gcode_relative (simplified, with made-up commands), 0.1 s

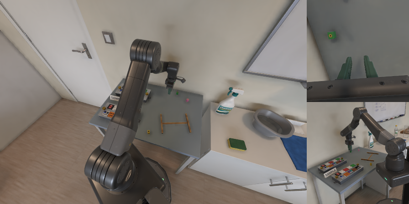R 281 -616 75, -1 1 -100, -43 90 1, 27. Base. Head -43 50. Camera -113 -56 737, 47 -44 -77, -69 -73 0

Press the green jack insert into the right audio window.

G91 G1 X-5.6 Y-19.7 Z-4.5 A-0.1 B-0.2 C-0.1 S27.5
